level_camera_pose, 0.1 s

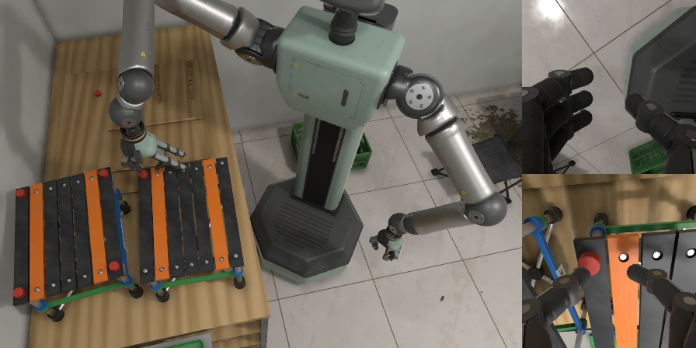R -317 952 632, -1 100 0, 98 1 18, 34, tips 0 -27 145, 23 99 132, 0 25 147, -23 100 132. L 482 1516 615, 0 100 0, -90 0 44, 30, tips 0 25 145, 23 -23 146, 0 -23 146, -23 -23 146. Base. Camera 2050, 0 84 54, 100 0 0
R421738408499600500598501518034t500500500i500500500m500500500r500500500 L620879404500600500410500544030t500500500i500500500m500500500r500500500 B500500500

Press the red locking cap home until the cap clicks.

R423740408499600500598501517033i500504496m500499500r500503498 L621879404500600500410500544030t500500499
